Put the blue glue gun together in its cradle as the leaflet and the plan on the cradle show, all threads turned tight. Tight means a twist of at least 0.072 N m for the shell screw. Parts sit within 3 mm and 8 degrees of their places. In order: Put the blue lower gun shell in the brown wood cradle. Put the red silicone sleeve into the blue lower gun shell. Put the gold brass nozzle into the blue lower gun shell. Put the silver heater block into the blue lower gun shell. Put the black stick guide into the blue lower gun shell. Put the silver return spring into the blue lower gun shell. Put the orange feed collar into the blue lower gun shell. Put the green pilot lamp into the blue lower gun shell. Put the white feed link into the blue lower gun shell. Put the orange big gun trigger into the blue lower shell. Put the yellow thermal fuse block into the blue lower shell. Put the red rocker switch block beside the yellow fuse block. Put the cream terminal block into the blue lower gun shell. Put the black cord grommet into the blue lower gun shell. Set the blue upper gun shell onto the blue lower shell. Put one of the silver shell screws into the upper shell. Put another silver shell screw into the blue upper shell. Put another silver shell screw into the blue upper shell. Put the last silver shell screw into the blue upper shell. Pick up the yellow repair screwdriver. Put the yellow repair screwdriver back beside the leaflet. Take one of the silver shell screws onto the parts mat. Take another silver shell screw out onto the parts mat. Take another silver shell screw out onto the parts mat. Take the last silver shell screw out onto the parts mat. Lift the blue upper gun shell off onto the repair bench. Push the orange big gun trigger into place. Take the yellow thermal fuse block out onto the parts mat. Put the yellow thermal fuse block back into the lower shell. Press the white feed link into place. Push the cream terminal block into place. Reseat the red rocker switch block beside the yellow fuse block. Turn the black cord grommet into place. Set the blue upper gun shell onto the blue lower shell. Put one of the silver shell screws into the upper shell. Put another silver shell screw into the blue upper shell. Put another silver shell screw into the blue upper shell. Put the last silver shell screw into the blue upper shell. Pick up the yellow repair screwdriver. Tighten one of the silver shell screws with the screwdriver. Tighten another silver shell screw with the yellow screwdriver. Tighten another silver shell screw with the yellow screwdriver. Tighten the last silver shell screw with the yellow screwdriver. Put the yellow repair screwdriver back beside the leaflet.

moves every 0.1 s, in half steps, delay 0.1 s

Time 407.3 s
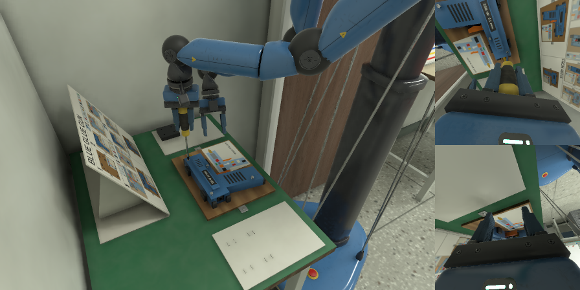C539 R497654458510587451598500520060e566576478 L476621421500600499400500502030e551555396

L500504500500536500500
L502504500500536502500
L502504500502536502500
L500504500502536500500
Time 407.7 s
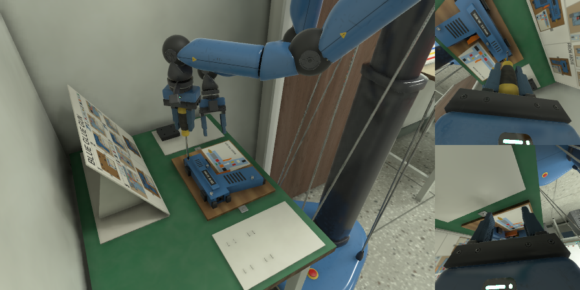C539 R497654458510587451598500520060e566576478 L476621421500600499404500528030e551555396

L500504500500528500500
L500504500500518500500
L500504500500514500500
L500504500500514500500
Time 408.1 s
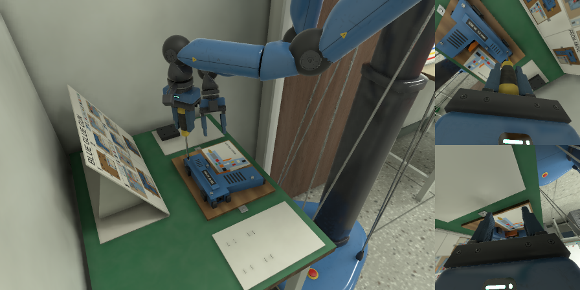C539 R497654458510587451598500520060e566576478 L476621421500600500410500544030e551555396

L500504500500514500500
L500504500500516500500
L500504500500524500500
L502504500500534500500
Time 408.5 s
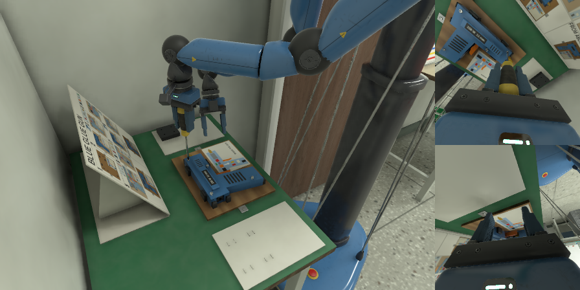C539 R497654458510587451598500520060e566576478 L476621421500600499415501553030e551555396

L502504500500538500500
L500500500500498500500
hold
hold
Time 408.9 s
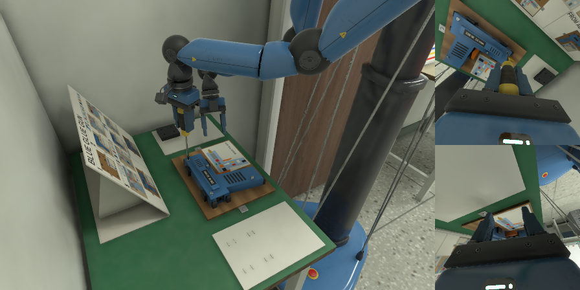C539 R497654458510587451598500520060e566576478 L476621421500600499420501560030e551555396

hold
hold
L500502500500516500500
L500504500500530500500
L500504500500536500500
